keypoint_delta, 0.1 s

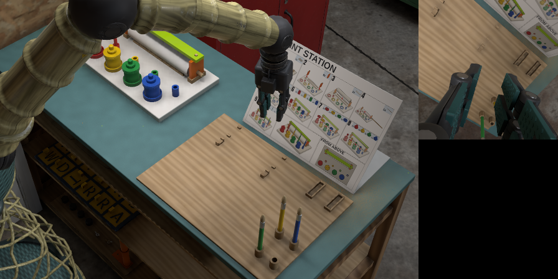R 162 1105 1129, 7 100 0, 92 -6 -39, 30. Base. Camera 1407, 0 73 68, 100 0 0

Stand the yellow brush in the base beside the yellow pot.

R517508442493500493497502502 B500500500
